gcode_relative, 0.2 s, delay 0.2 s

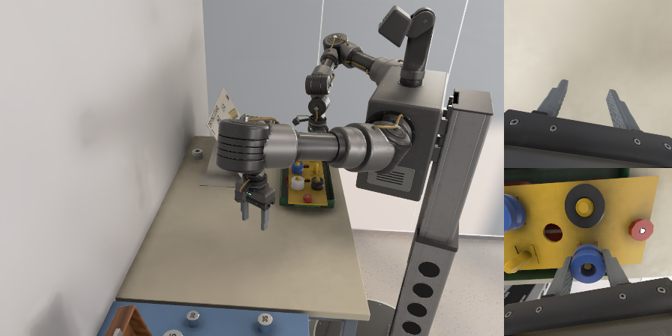R 378 -253 83, 0 0 -100, 50 -87 1, 44. L 380 330 131, 0 0 -100, 96 -26 0, 62. Base. Camera -10 1181 838, 37 -79 -49, -90 -43 0

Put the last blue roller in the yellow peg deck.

T1 G91 G1 X-0.1 Y-0.1 Z-1.2 A0.0 B0.0 C0.0 S54.5
